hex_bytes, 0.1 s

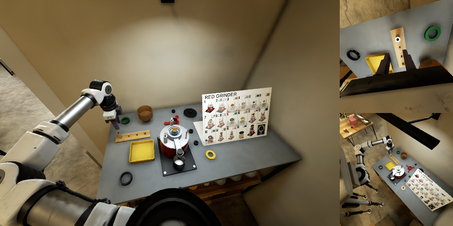R -283 492 427, 0 100 -1, -21 1 98, 35. Base. Head 4 44. Camera 633, 0 69 72, 100 0 0

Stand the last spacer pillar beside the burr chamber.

82581B871800800800AEF800800800800800
